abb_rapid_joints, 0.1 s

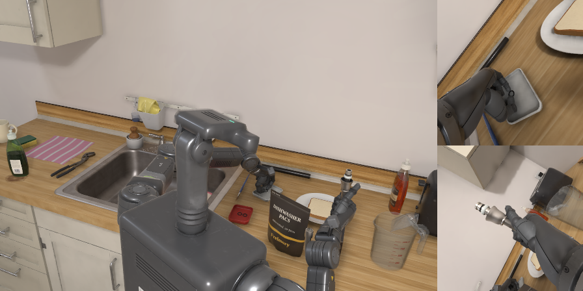R joints 18 8 -24 122 -12 -32 120, 518 -41 243, 54 80 26, 82 -57 6, 0, tips 64 96 78, 23 43 57, 5 43 52, -12 41 46, -28 38 49. L joints 83 40 -93 62 69 -45 31, 672 312 -1, 2 0 -100, -100 1 -2, 4, tips 17 -33 106, 18 -60 107, 7 -43 71, -10 -41 63, -21 -39 57. Torso joints 317. Base. Camera -418 -475 865, 64 62 -45, 70 -71 2
T_ROB_R: MoveAbsJ [18.4,8.1,-23.5,121.7,-12.1,-32.0,119.5], vmax, fine, tool0;
T_ROB_R: g_MoveTo 0.0;
T_ROB_R: Set_thumb [64.1,96.3,78.5];
T_ROB_R: Set_index [22.7,43.2,57.1];
T_ROB_R: Set_middle [5.4,42.6,51.6];
T_ROB_R: Set_ring [-12.2,41.4,46.3];
T_ROB_R: Set_little [-28.2,38.4,48.9];
T_ROB_L: MoveAbsJ [83.1,40.0,-92.8,61.5,69.4,-45.1,30.6], vmax, fine, tool0;
T_ROB_L: g_MoveTo 3.5;
T_ROB_L: Set_thumb [17.3,-33.1,106.0];
T_ROB_L: Set_index [18.1,-59.9,107.4];
T_ROB_L: Set_middle [6.6,-43.4,71.0];
T_ROB_L: Set_ring [-9.6,-40.7,63.1];
T_ROB_L: Set_little [-21.3,-39.2,57.2];
Set_torso [316.9];
Set_base [0.0,0.0,0.0];

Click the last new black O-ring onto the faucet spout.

T_ROB_R: MoveAbsJ [18.7,8.2,-23.6,121.8,-11.9,-32.7,119.4], vmax, fine, tool0;
T_ROB_R: Set_thumb [64.5,95.4,79.5];
T_ROB_R: Set_index [22.9,44.9,55.8];
T_ROB_R: Set_middle [5.2,45.5,52.2];
T_ROB_R: Set_ring [-12.1,43.4,45.7];
T_ROB_R: Set_little [-28.4,39.8,48.2];
T_ROB_L: g_MoveTo 2.5;
T_ROB_L: Set_thumb [17.4,-33.0,105.6];
T_ROB_L: Set_index [18.0,-59.4,107.2];
T_ROB_L: Set_middle [6.6,-43.4,71.2];
T_ROB_L: Set_ring [-9.7,-41.0,63.6];
T_ROB_L: Set_little [-21.1,-39.2,57.2];
Set_base [0.1,0.0,0.0];
